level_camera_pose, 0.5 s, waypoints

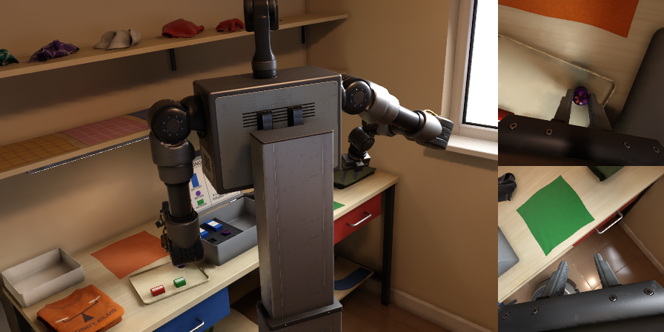R 348 762 1750, -14 90 40, 95 0 32, 46. L -316 938 1491, 0 100 0, 77 0 64, 27. Base. Camera 1746, -3 36 93, 100 7 0
R587690687486590540595500532046 L421735623500600500577500564027 B500500500

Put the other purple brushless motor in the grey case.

L424712625494600507577500564020
